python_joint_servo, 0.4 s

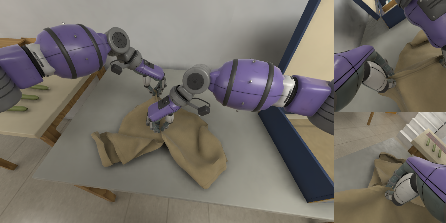R joints 103 32 -89 100 97 -54 -38, 441 22 102, 0 0 -100, -15 99 0, 0, tips 16 43 122, 20 57 124, 4 58 124, -12 55 122. L joints 112 30 -92 72 114 -56 -49, 586 48 142, 0 0 -100, -15 99 0, 0, tips 16 -42 123, 22 -57 125, 4 -56 125, -13 -51 122. Torso joints 402. Base. Head 0 50. Camera 173 0 518, 64 0 -77, 0 -100 0
right.servo_j([1.795, 0.566, -1.556, 1.754, 1.697, -0.941, -0.660])
right.gripper.move(0.000)
right.move_thumb(0.016, 0.043, 0.122)
right.move_index(0.020, 0.057, 0.124)
right.move_middle(0.004, 0.058, 0.124)
right.move_ring(-0.012, 0.055, 0.122)
left.servo_j([1.960, 0.525, -1.609, 1.256, 1.985, -0.984, -0.856])
left.gripper.move(0.000)
left.move_thumb(0.016, -0.042, 0.123)
left.move_index(0.022, -0.057, 0.125)
left.move_middle(0.004, -0.056, 0.125)
left.move_ring(-0.013, -0.051, 0.122)
torso.move(0.402)
base.move(0.000, 0.000, 0.000)
head.move(0.000, 0.872)

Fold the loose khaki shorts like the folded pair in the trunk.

right.servo_j([1.817, 0.580, -1.538, 1.780, 1.711, -0.964, -0.640])
right.move_thumb(0.017, 0.048, 0.120)
right.move_index(0.020, 0.052, 0.122)
right.move_middle(0.004, 0.057, 0.124)
right.move_ring(-0.013, 0.056, 0.122)
left.servo_j([1.979, 0.527, -1.602, 1.271, 1.983, -0.998, -0.832])
left.move_thumb(0.016, -0.051, 0.120)
left.move_index(0.021, -0.048, 0.122)
left.move_middle(0.005, -0.053, 0.123)
head.move(0.001, 0.871)
